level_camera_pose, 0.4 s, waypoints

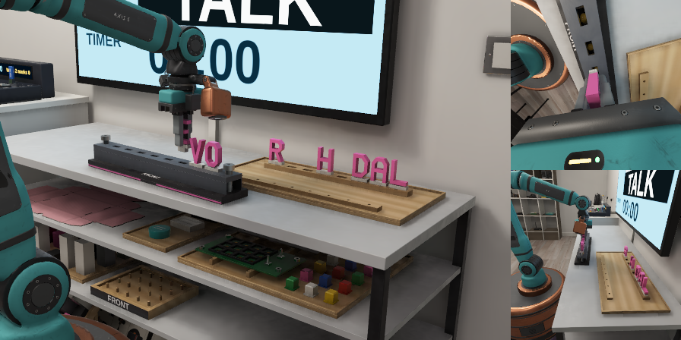R -165 301 1409, 0 100 -1, 63 1 77, 13. Base. Camera 416, 1 25 97, 100 -3 0
R459575602500600499563501577013 B500500500

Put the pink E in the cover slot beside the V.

R459580602500600500563500577000
